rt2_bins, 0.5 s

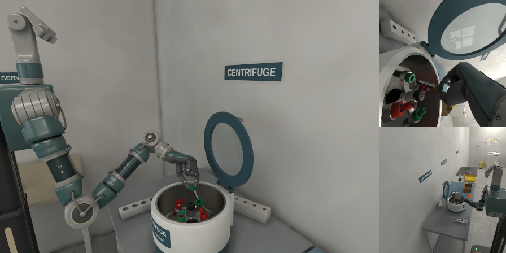R 485 -369 214, -10 -62 -78, 85 -46 27, 2, tips 15 35 124, 16 59 125, 6 45 63, -10 42 56, -22 42 51. Base. Camera 132 -966 605, 49 83 -25, 86 -51 -3

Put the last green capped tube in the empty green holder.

0 143 133 101 130 129 130 255 128 128 128 128 128 128 128 128 128 128 128 128 128 128 128 128 128 128
